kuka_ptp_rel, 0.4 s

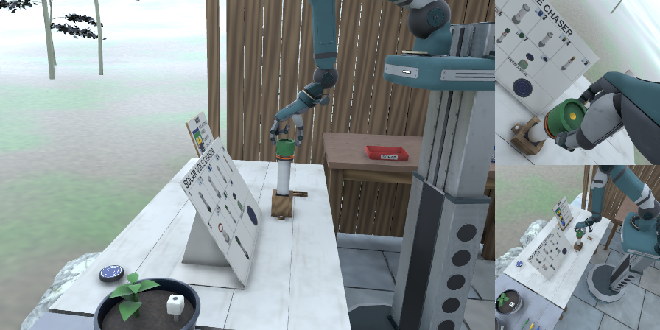R joints 7 51 136 -44 0, 456 -36 253, 0 0 -100, 99 -13 0, 40, tips 17 9 124, 13 85 125, 6 44 70. Torso joints 949. Base. Camera 674 1133 561, -8 -95 -31, -100 8 1

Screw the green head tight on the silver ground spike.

GRIP(26.3)
SET_thumb({thumb_x -22.2, thumb_y 11.4, thumb_z -1.1})
SET_index({index_x 21.6, index_y -10.8, index_z -0.8})
